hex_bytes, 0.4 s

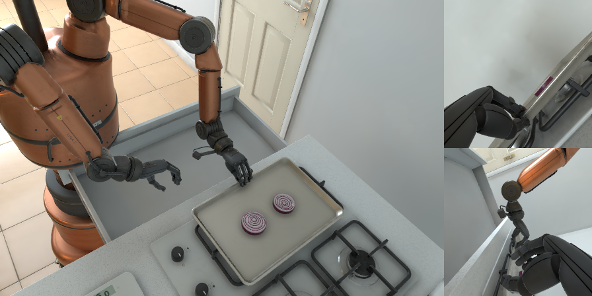R -84 813 581, 46 88 -12, 75 -31 58, 26, tips 13 20 104, 18 59 105, 3 58 105, -10 60 102. L 137 867 636, 41 70 -59, -41 72 56, 0, tips 13 -35 103, 18 -44 105, 6 -45 105, -10 -47 102. Camera 1839, 6 74 67, 100 -9 0

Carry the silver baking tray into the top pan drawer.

800800800800800800ABB80080080080080080080080080080080080081EA6B5867A5827846FFF800800800800800800800800800800800800
